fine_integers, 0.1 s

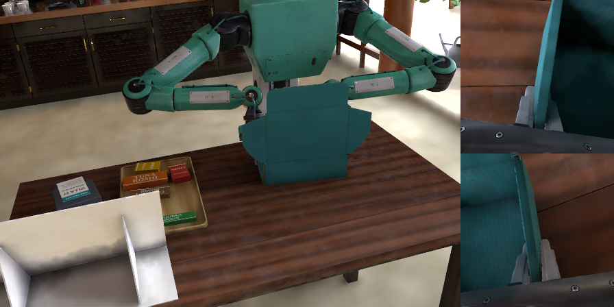R 465 -236 34, 51 -4 -86, -13 -99 -3, 10. L 495 17 26, 47 -6 -88, -12 -99 0, 9. Base. Camera 1674 -545 749, -86 15 -48, 21 98 -7
46499,-23604,3426,30179,-2035,8303,1050,49491,1680,2635,30103,-1837,7580,891,0,0,0

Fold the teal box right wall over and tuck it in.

46538,-23789,3071,30118,-1973,8134,544,49662,1639,2343,29988,-1773,8002,0,2,-11,-1
